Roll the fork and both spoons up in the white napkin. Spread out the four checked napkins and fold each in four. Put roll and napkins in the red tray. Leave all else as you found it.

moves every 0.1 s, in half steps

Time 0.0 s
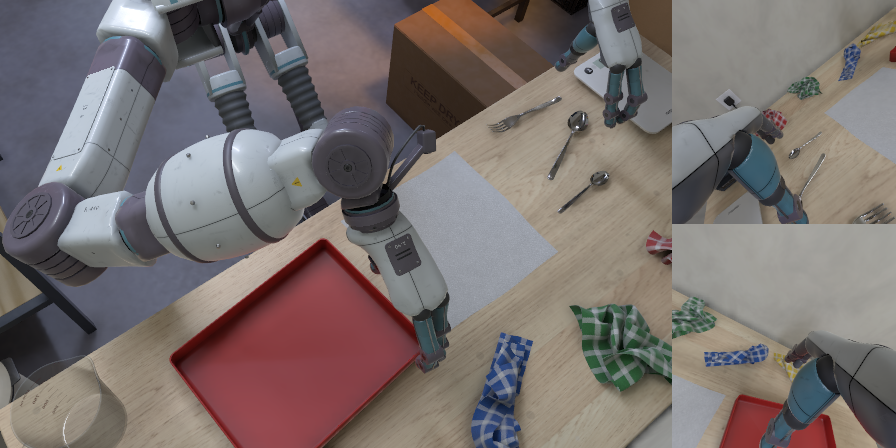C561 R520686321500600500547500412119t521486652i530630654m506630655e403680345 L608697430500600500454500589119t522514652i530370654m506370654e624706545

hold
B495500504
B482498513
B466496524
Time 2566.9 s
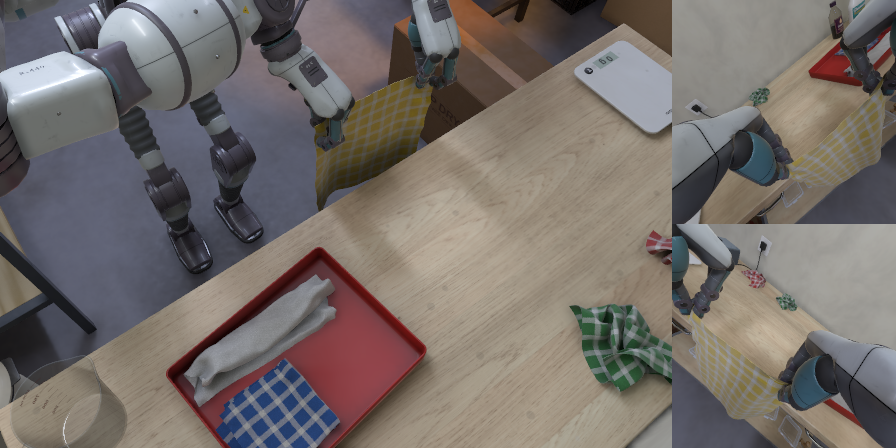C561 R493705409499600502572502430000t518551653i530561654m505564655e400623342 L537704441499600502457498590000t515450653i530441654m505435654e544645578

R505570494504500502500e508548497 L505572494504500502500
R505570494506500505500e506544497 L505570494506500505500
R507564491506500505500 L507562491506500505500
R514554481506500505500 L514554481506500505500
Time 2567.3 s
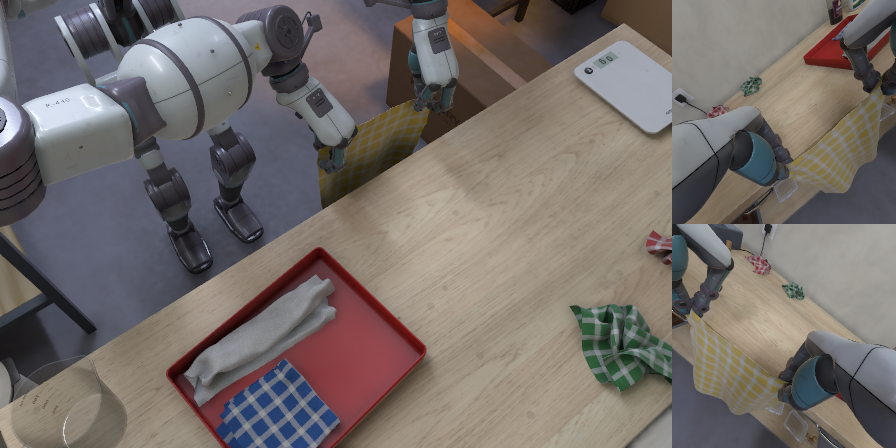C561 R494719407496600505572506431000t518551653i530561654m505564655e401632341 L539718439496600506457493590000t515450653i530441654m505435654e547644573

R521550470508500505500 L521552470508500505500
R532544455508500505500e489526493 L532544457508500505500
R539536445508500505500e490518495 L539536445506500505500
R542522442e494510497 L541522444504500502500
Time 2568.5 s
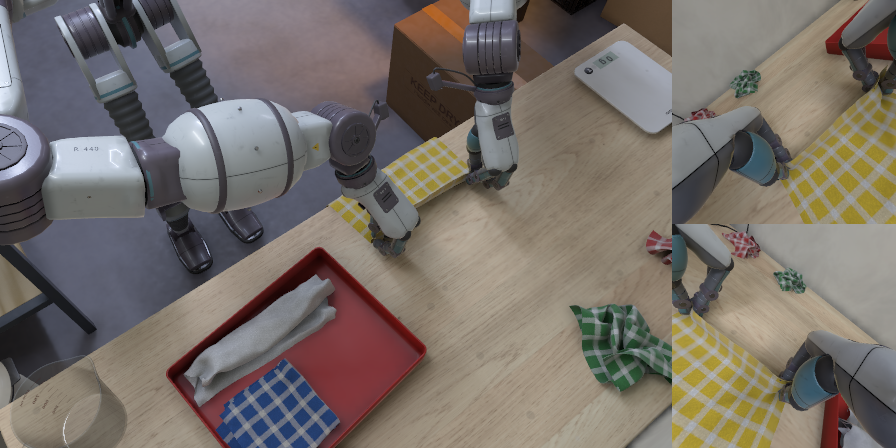C561 R519731372491599512571515431000t517552653i530560654m505565655e402640341 L564731404491599512457485589000t515450653i530441654m505435654e561636531

R553500433e517508508 L553502429
R551502432e519508508 L553504433e504508432
R551500432e521508510 L551500432e504508434
R546504436e523512510 L546504438e500508436
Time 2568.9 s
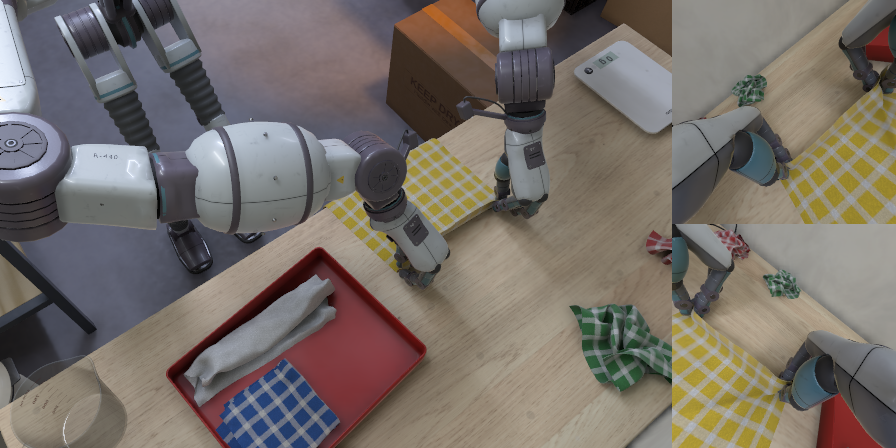C561 R530731358491599512571515431000t516552653i530560654m505566655e407642343 L574731390491599512457485589000t515450653i530441654m505435654e563637516

R546500438e525510512 L544500438e500504438
R542500442e525510512 L541500444e498504440
R537502449e525512512 L539500449
R535502453e521514512 L536500455
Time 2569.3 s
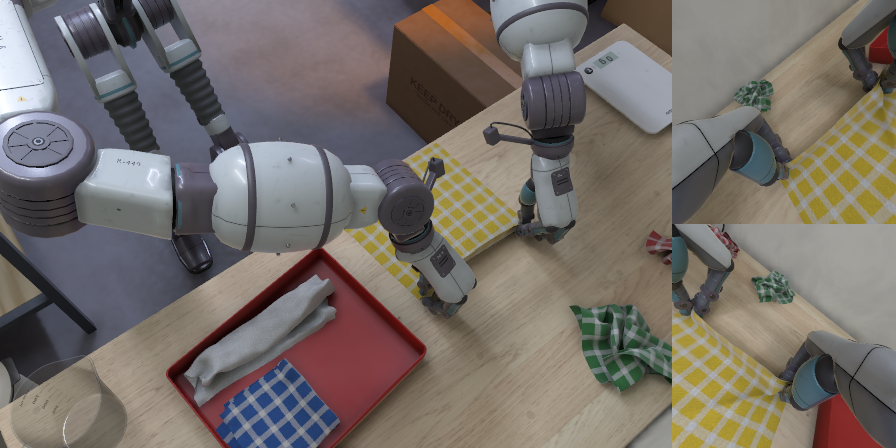C561 R539731345491599512571515431000t515552652i530559654m505566656e413644346 L583731377491599512457486589000t515450653i530441654m505435654e562638503

R530500461e521512512 L530502461
R525500468e519506512 L525500466
R519500474e515504509 L521500474
R511502485 L511500485
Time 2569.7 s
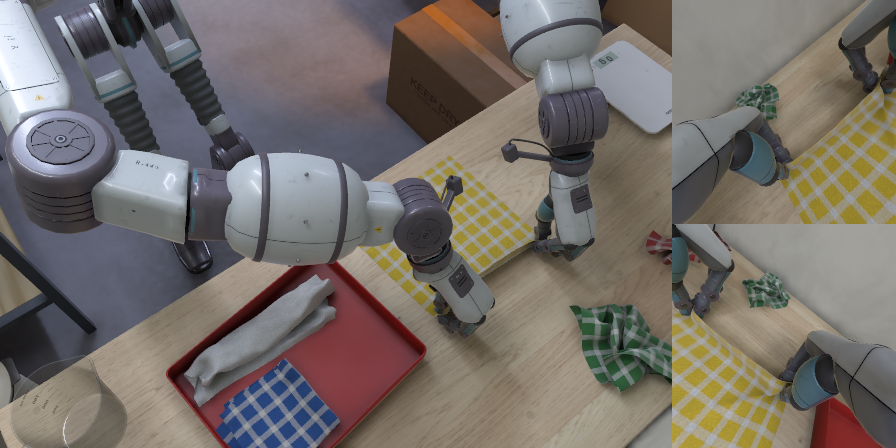C561 R544731338491599512571514431000t515552652i530559654m505566656e417646348 L589731370491599512457486589000t515450653i530441654m505435654e561639495

hold
hold
R498498502
hold
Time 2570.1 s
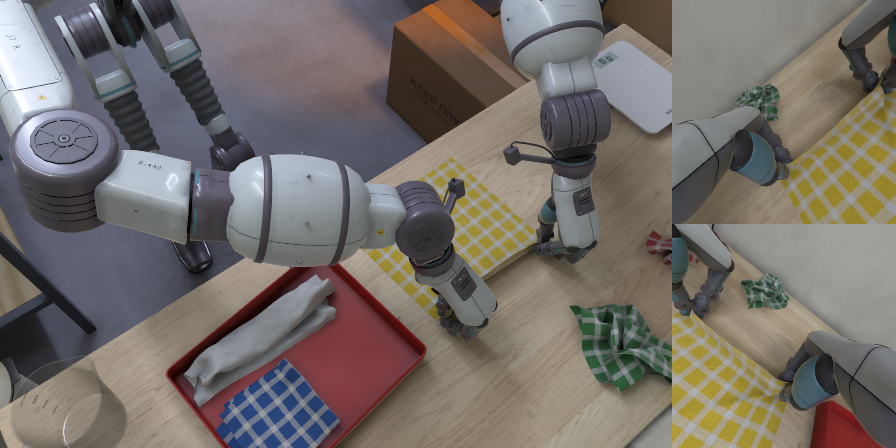C561 R545732337492599511571514431000t515552652i530559654m505566656e418646348 L589731369492599511457486589000t515450653i530441654m505435654e561639494

hold
L500500500
hold
hold
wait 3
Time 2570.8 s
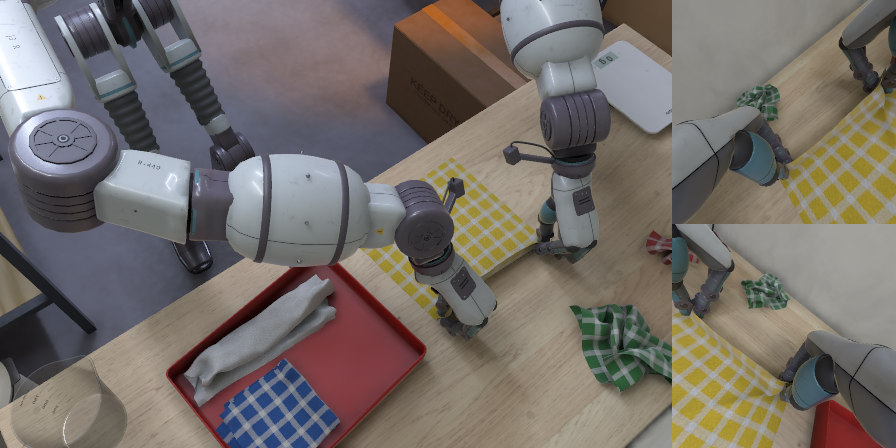C561 R545732337492599511571514431000t515553652i530559654m505567656e418646348 L589731369492599511457486589000t515450653i530441654m505435654e561639494

hold
hold
hold
hold
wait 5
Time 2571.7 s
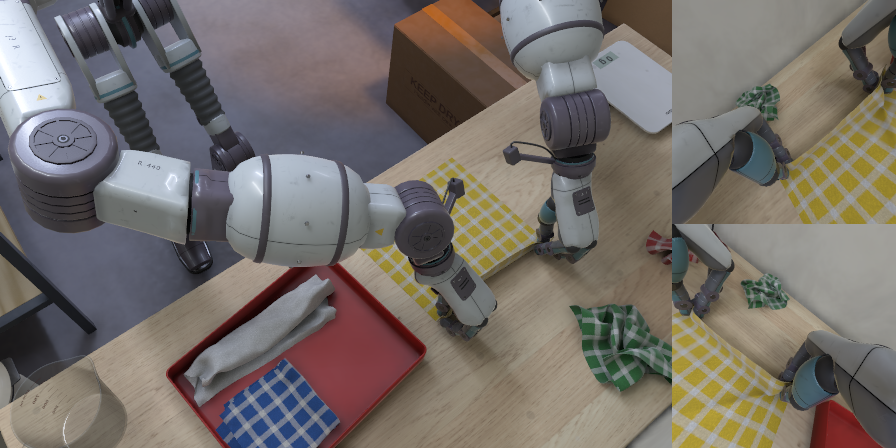C561 R544732337492599511571514431000t516553652i530559654m505566656e418646348 L589731369492599511457486589000t515450653i530441654m505435654e561639494

R498490502 L498486504
R496480504498500498500 L495472506498500498500
R493470507496500498500 L491460509496498498500
R491466511496498498500 L489456513496498498500
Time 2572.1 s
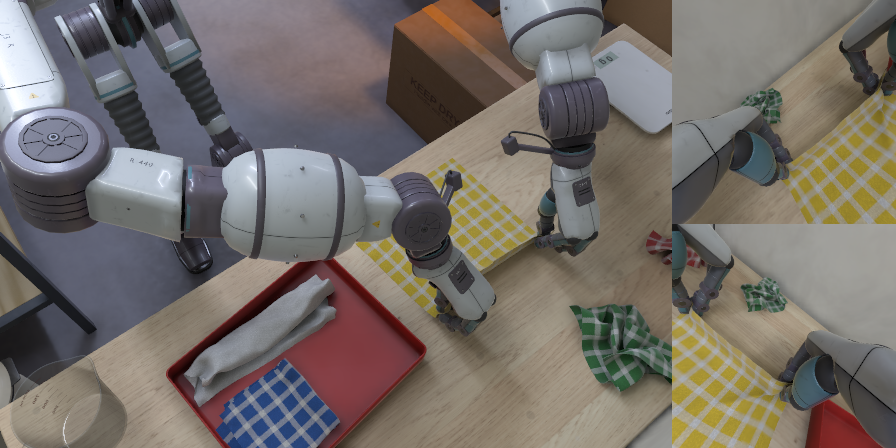C561 R544728338493599510571512431000t516553652i530559654m505566656e416644347 L588727370493599510456488589000t515450653i530441654m505435654e561637497

R491464513494498495500 L488454517496498496500
R489470513494498495500e483472490 L484458517494498495500
R487478515494500495500 L484466519494498495500
R486478517492500495500 L482472520492498495500e502486540
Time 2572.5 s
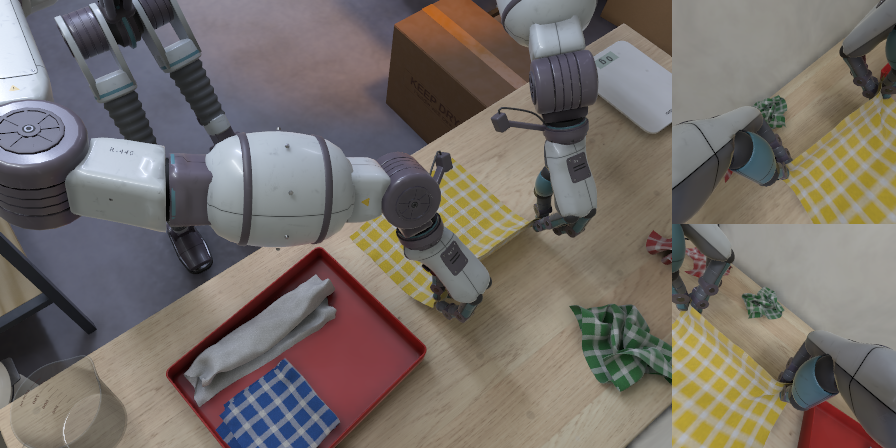C561 R541721341496600505572506431000t516553652i530559654m505566656e412639345 L585717374497600505454494589000t515450653i530441654m505435654e562634505

R484482523493498493500e479484490 L479478526490498495500e502486546
R480486524491498493500 L473480532491498493500
R480480524489498491500 L473476532489496491500
R473496532489498493500 L470492537491496491500
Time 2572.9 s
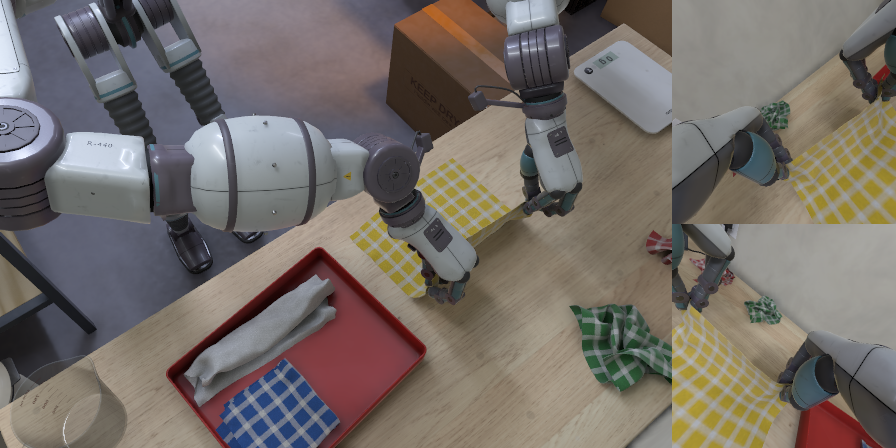C561 R537718346502600497574496432000t516553652i530559654m505566656e407636343 L580713380502600497452503588000t515450653i530441654m505435654e562632516

R475496528489498493500 L471494535489496493500
R477498526489496493500e481490492 L471496533489496493500
R477502526489496493500e481494492 L471502535489498493500
R477500526489498491500e486496495 L471502535489498493500
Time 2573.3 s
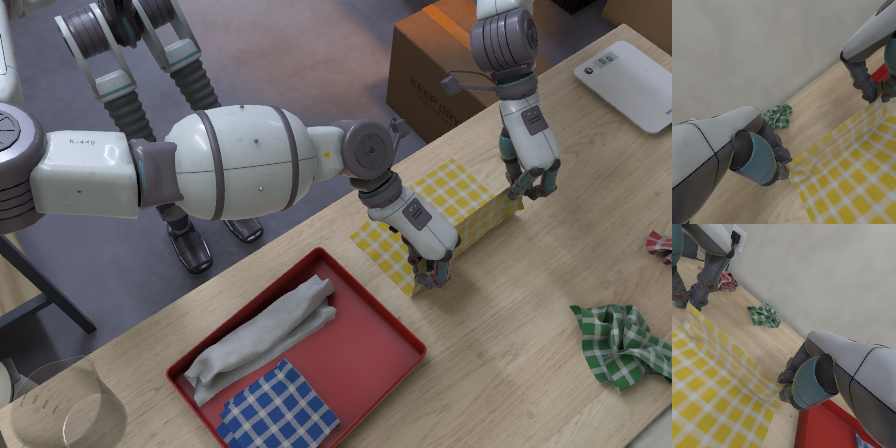C561 R533717351508599489575486435000t516553652i530559654m505566656e403635341 L574712387508599489451514586000t515450653i530441654m505435654e562635528

R477504528489498493500e488506495 L471504535489496493500
R477506528489498493500e488506495 L471506533489496493500
R477508528489498493500e488506495 L471510533489496493500
R477506526489498491500 L473508534489496493500
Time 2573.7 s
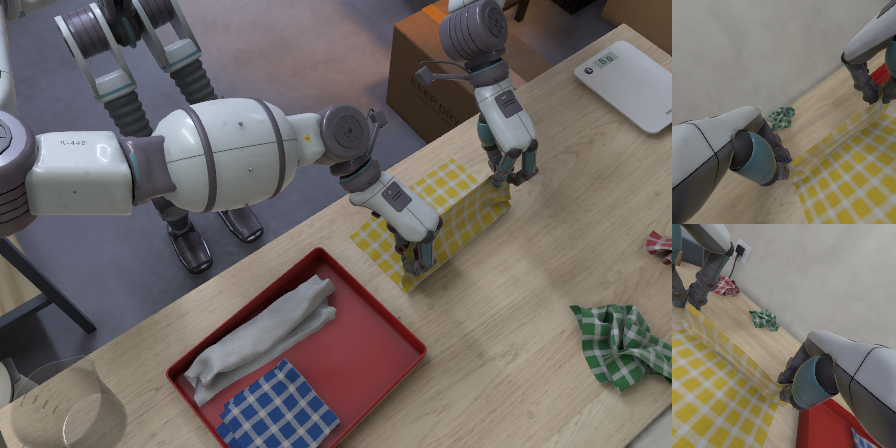C561 R528718357515597480574476438000t515553652i530559654m505566656e400636340 L568713394514597481449524583000t515450653i530441654m505435654e560639538

R477508526489498493500 L473512534489498493500
R477512526489498493500 L473514532489498493500
R479514526489498493500 L473516532489496493500
R480516524489498493500e502512500 L475518532489496493500
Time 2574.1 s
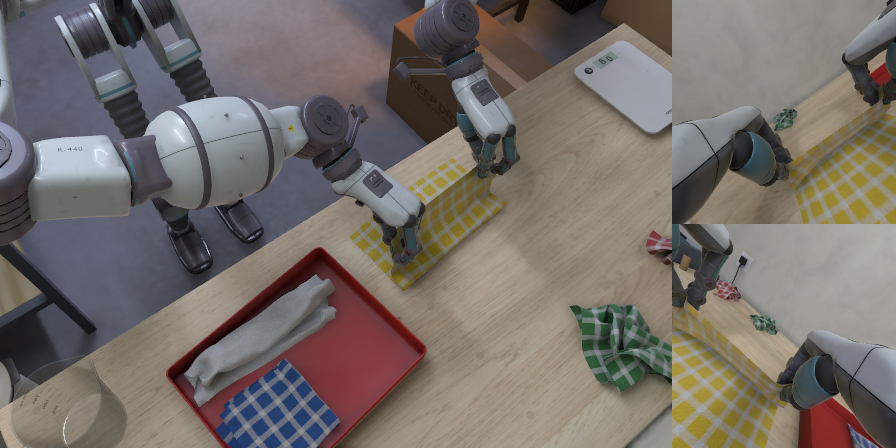C561 R524720362520594473574467441000t515553652i530559654m505566656e398639339 L563716401520594473448533579000t515450653i530441654m505435654e558643546

R482518524489498493500 L475522532489498493500e489516529
R482518522488498495500 L475526530489498493500e492510525
R482520522490498495500 L475528528491498493500
R482522522491500493500 L477532528490496495500
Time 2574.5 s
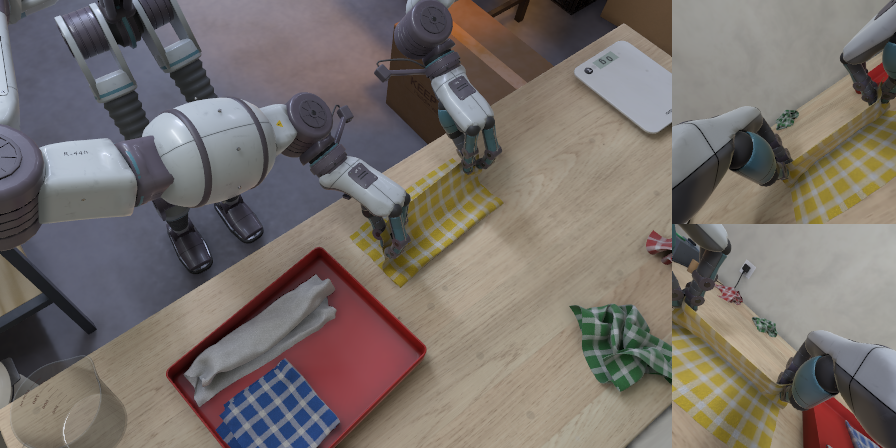C561 R520724367525591466573459445000t515553652i530559654m505566656e398642339 L558721407525591466449542575000t515450653i530441654m505435654e556646552

R482524520491500493500 L477532526490496495500
R482526520490498495500 L477536526490498495500
R484524519492498495500e508520505 L480534522492498495500
R491518513494500495500e510512505 L486528517494498495500
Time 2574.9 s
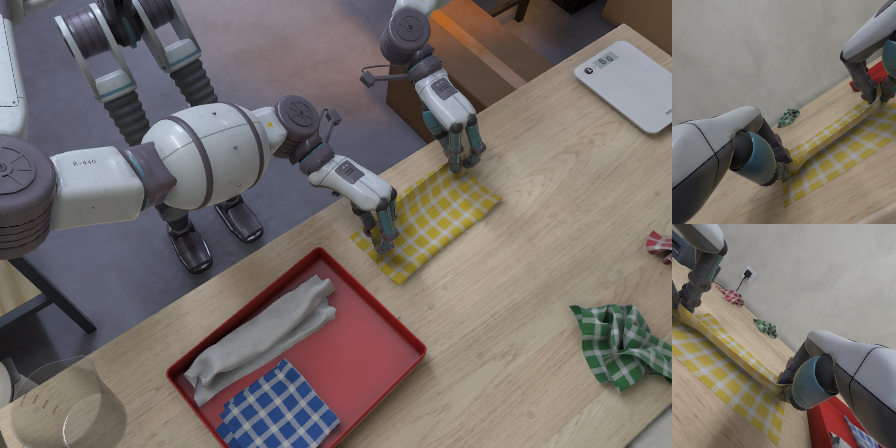C561 R517728370529588461572453448000t515553652i530559654m505566656e399647339 L554727411528588461449548571000t515450653i530441654m505435654e555650556

R495510508496500498500 L493516509496500498500
hold
hold
hold
L500500500
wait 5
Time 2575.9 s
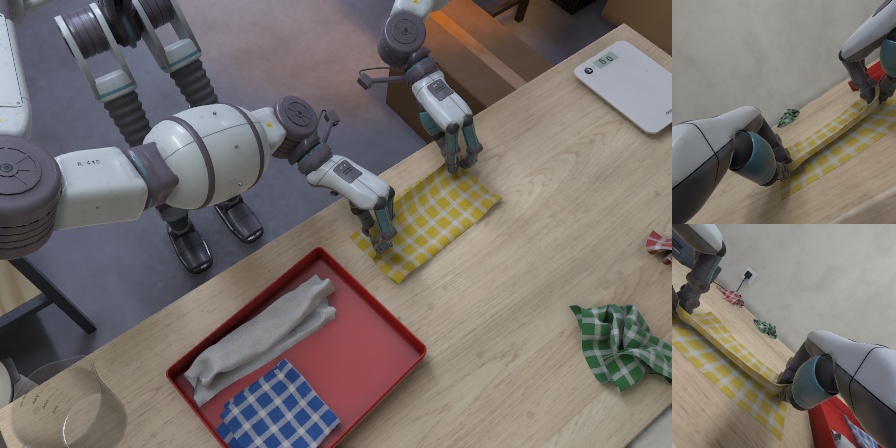C561 R517729371530587460571452449000t515553652i530559654m505566656e400648340 L553729412529587460449550570000t515450653i530441654m505435654e555651556

R496500504 L496500504
R491500507 L491500507
R491500509 L491498511
R491498509 L493498509
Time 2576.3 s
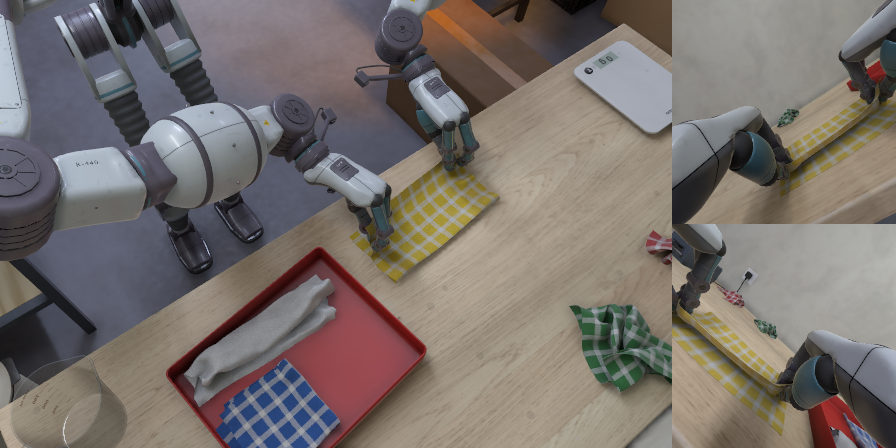C561 R515729372530587460571452449000t515553652i530559654m505566656e399649340 L552729414529587460449550570000t515450653i530441654m505435654e554651557

L495500506
hold
L500500500
hold
hold
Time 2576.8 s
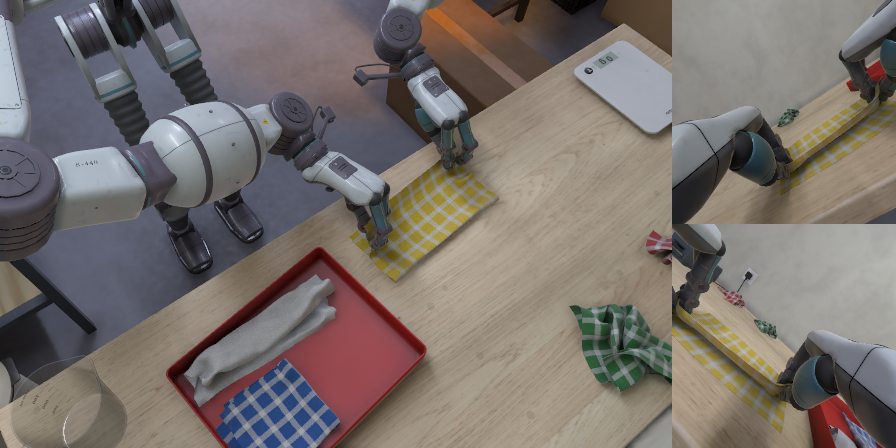C561 R515729373530587460571452449000t515553652i530559654m505566656e399649340 L551729414529587460449550570000t515450653i530441654m505435654e554651558

Rt510531486 Li498520490
Rt508520491i499489495m502493495 Lt509475490i499511495m501506497
Rt507499498i500507500m501505497 Lt507497497i500493500m501494499
Rt506485501i500514500m501514499 Lt506513500i499482502m501486500
Rt506482502i500520502m500513500 Lt506516500i499479501m501486500
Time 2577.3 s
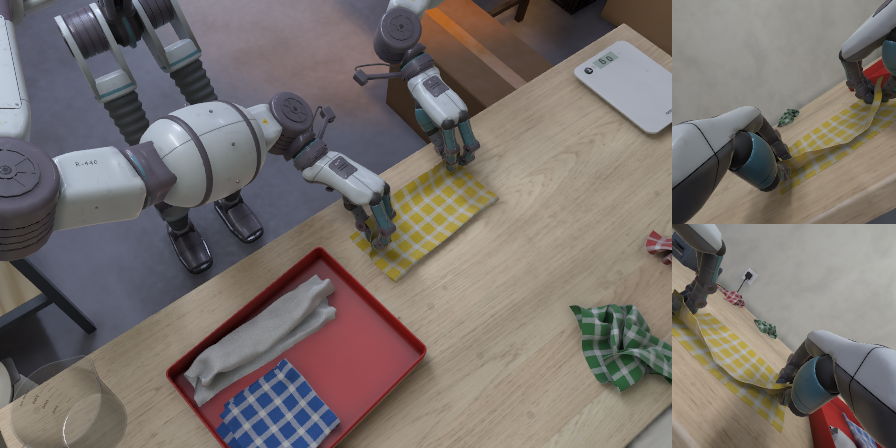C561 R515729373530587460571452449006t520545652i530568653m506575654e399649340 L551729414529587460449550570007t520455652i530429655m506426654e554651558

Rt505482502i500520500m500510500 Lt504516501i499482500m500489501
Rt501493501i500510501m500503500 Lt501506500i500493499m500496500
Rt500499500i500502500 Lt500501500i500499500
Rt499502500 Li500502500m500501500
R500500502m500499500
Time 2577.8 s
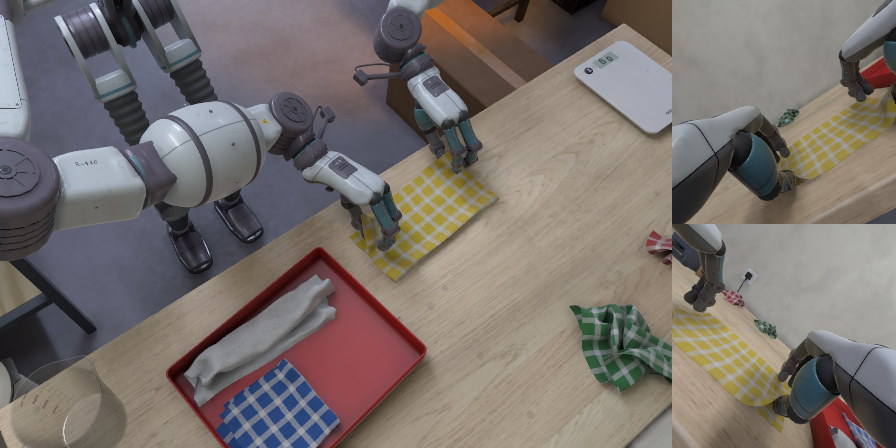C561 R515729373530587460571452449026t521535653i530581655m506581654e399649340 L551729414529587460449550570025t522465653i530419655m506419654e554651558

Rt500501500 L498500502
R498500502
hold
L500498502
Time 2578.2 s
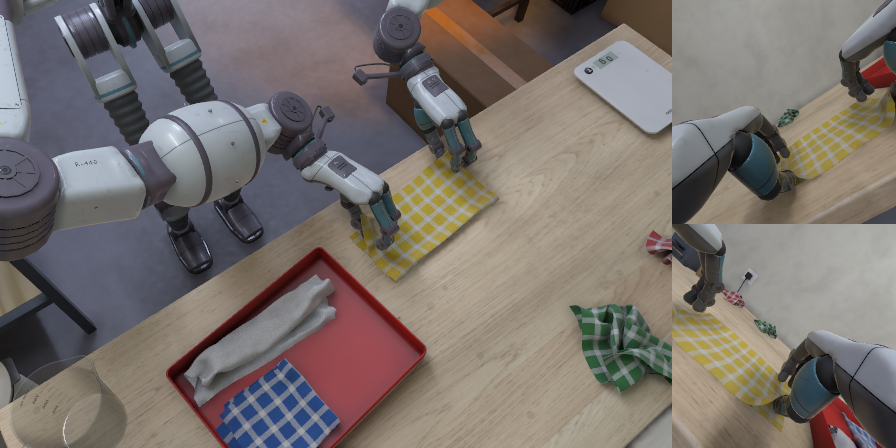C561 R515729373530587460571452449025t521535653i530581655m506580654e399649340 L551729415529587460449550570025t522465653i530419654m506420654e554651558

R500500502
hold
L498500500
hold
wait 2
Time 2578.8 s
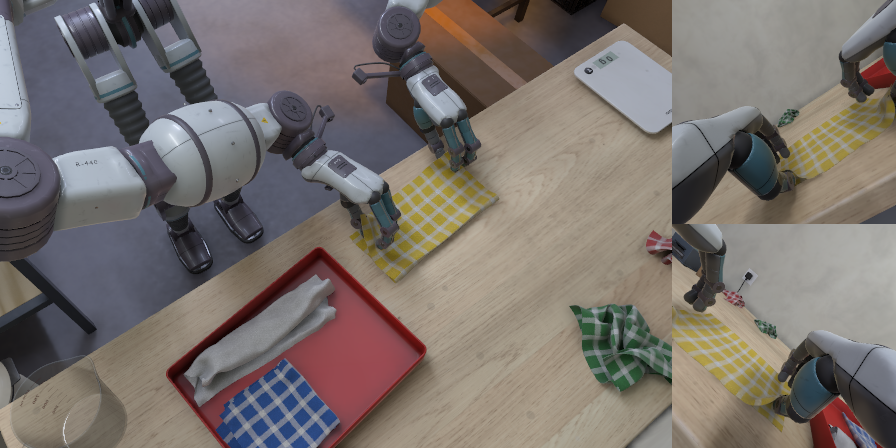C561 R515729374530587460571452449025t521535653i530581655m506580654e399649340 L551729415529587460449550570025t522465653i530419654m506420654e554651558

R491498509 L495500506
R484498517500500502500e498496498 L489500511
R478498524502500502500e502492500 L484498517502500502500
R475498526504500502500 L484498521504500502500
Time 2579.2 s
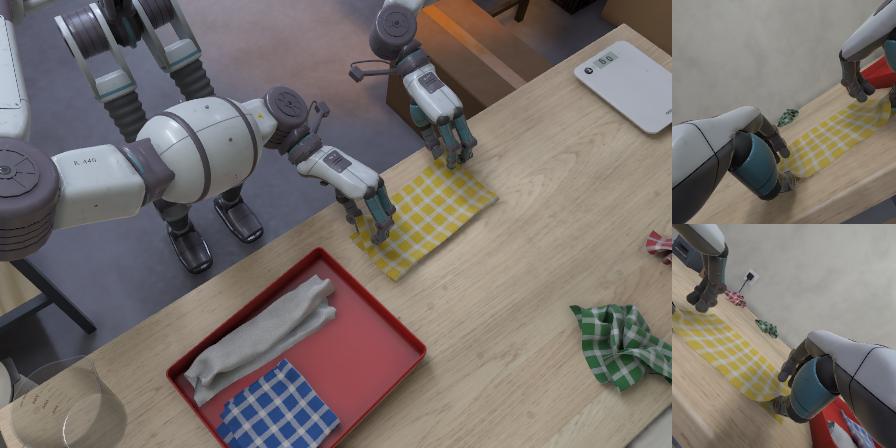C561 R512729376529587460571452449025t521535653i530581655m506580654e399648339 L549729416529587460449550571025t522465653i530419654m506420654e553651560

R473500530504500502500 L484498523504500502500
R475500526504500504500 L482500520506500503500
R480498524506500505500e500496500 L484498517506500505500
R484496519508500505500 L487496513506500505500
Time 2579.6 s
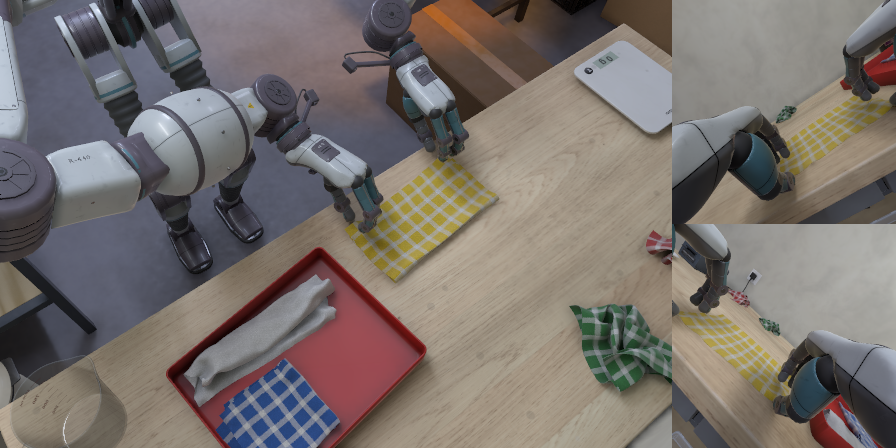C561 R507728382527589463572456447025t521535653i530581655m506580654e398649339 L545728421527589463448546572025t522465653i530419654m506420654e552650563

R487486515509500507500 L489486511509500507500
R491476509511500509500 L491474507511500509500
R493468505511500509500 L493466505511500509500
R496468504509500509500e492468497 L496470504511500507500
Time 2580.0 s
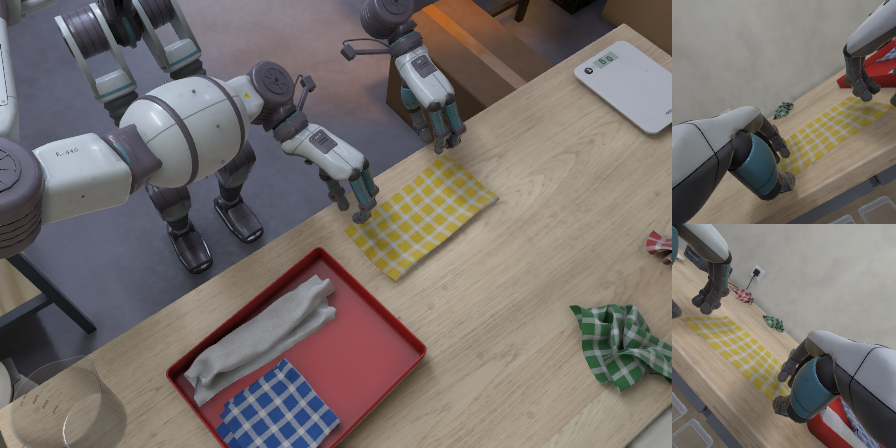C561 R504724385522593470575464444025t521535653i530581655m506580654e396645338 L543724423522593469446537575025t522465653i530419654m506420654e551648566

R498480502 L500480502508500505500
R502492500504500502500
hold
hold
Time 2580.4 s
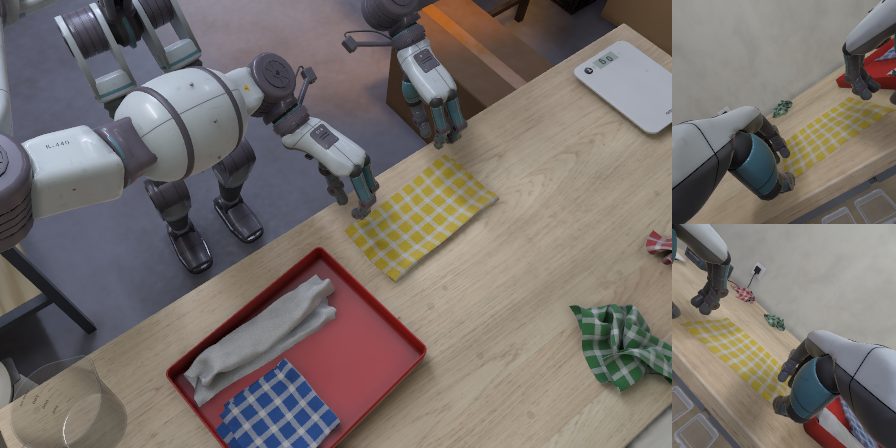C561 R504722385520594473575467443025t521536653i530581655m506580654e395642338 L543722424520594473445534576025t522465653i530419654m506420654e551647566

hold
hold
R505498492500494500500t500496500i500504500m500504500 L500498498502506500500t500504500i500496500m500495500
R512494483502490502500t500493500i500507500m500508500 L502494496502512502500t500508500i500492500m500492500
